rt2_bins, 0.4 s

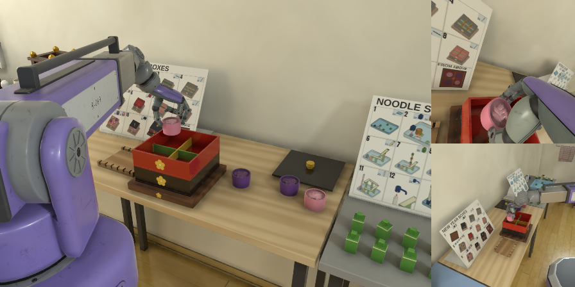R 699 223 176, 0 0 -100, 78 -63 0, 53, tips 16 13 122, 24 81 123, 7 80 123, -8 30 68, -17 31 60. Base. Camera -148 -381 619, 79 42 -45, 47 -88 0

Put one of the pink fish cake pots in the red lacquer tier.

0 129 127 95 129 130 128 152 128 131 128 127 126 128 128 126 127 129 128 127 128 128 127 128 128 128
